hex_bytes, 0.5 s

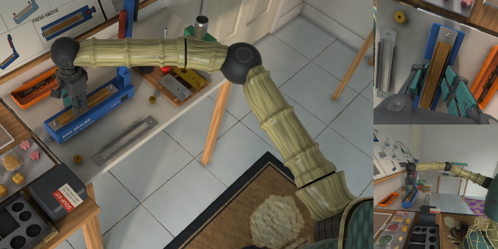R -247 1070 833, -1 100 2, -71 -2 70, 38. Base. Camera 1172, 8 81 59, 99 -10 0

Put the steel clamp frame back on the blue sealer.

74B3718F981D8037FF7BB800800800
